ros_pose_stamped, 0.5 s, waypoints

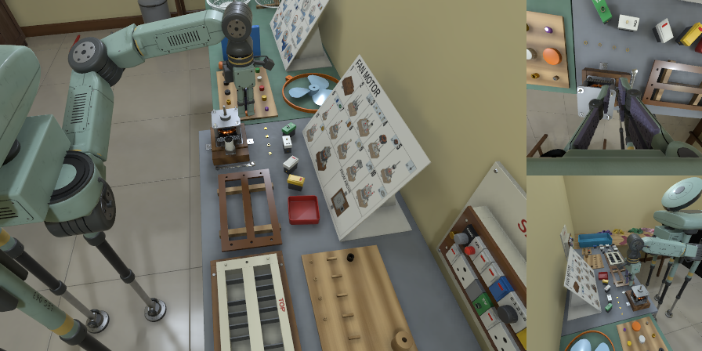R 604 310 166, -1 0 -100, 12 -99 0, 14. Base. Camera 571 -477 770, 6 66 -75, 99 -14 -4
pose: {position: {x: 0.6044, y: 0.3104, z: 0.1661}, orientation: {x: 0.998, y: 0.062, z: -0.003, w: 0.001}}
gripper: {position: 0.0137}
base: {forward: 0.0000, left: 0.0000, turn_left: 0.000}

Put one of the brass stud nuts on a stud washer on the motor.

pose: {position: {x: 0.6603, y: 0.2770, z: 0.0751}, orientation: {x: 0.857, y: 0.516, z: -0.001, w: 0.000}}
base: {forward: 0.0000, left: -0.0001, turn_left: 0.000}
